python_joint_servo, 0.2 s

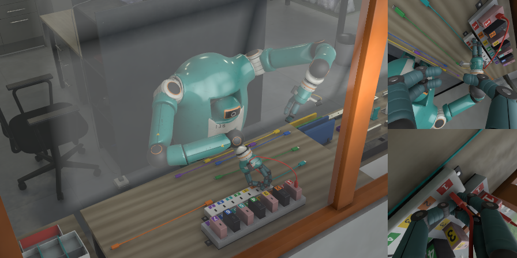R joints 66 52 -50 115 56 -75 15, 515 -91 44, 44 29 -85, 44 75 49, 0, tips 0 0 138, 12 16 146, -12 -9 139. L joints 117 55 -78 82 -46 89 8, 456 58 279, -22 -38 -90, 69 -71 12, 36, tips 0 27 129, 12 -26 130, -12 -26 131. Torso joints 467. Base. Camera 1543 -1010 1233, -72 42 -55, 53 85 -4
right.servo_j([1.151, 0.910, -0.873, 2.003, 0.978, -1.301, 0.256])
right.gripper.move(0.000)
right.move_thumb(0.000, 0.000, 0.138)
right.move_index(0.012, 0.016, 0.146)
right.move_middle(-0.012, -0.009, 0.139)
left.servo_j([2.042, 0.965, -1.359, 1.426, -0.798, 1.552, 0.141])
left.gripper.move(0.036)
left.move_thumb(0.000, 0.027, 0.129)
left.move_index(0.012, -0.026, 0.130)
left.move_middle(-0.012, -0.026, 0.131)
torso.move(0.467)
base.move(0.000, 0.000, 0.000)

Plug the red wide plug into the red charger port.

right.servo_j([1.155, 0.904, -0.877, 2.001, 0.981, -1.308, 0.259])
right.move_thumb(0.000, 0.018, 0.127)
right.move_index(0.012, -0.013, 0.132)
right.move_middle(-0.012, -0.018, 0.133)
left.servo_j([2.045, 0.967, -1.358, 1.427, -0.798, 1.553, 0.142])
left.move_thumb(0.000, 0.028, 0.130)
